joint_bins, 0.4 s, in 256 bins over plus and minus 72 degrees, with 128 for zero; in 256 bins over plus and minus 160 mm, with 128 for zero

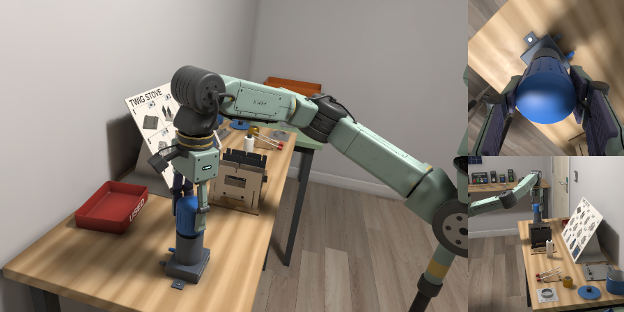R joints 52 105 -77 87 -75 103 6, 757 -61 138, 0 0 -100, 54 -84 0, 56. Torso joints 591. Camera 752 477 514, -11 -90 -41, -99 8 10

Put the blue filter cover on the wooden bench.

128 128 128 127 128 128 52 98 128
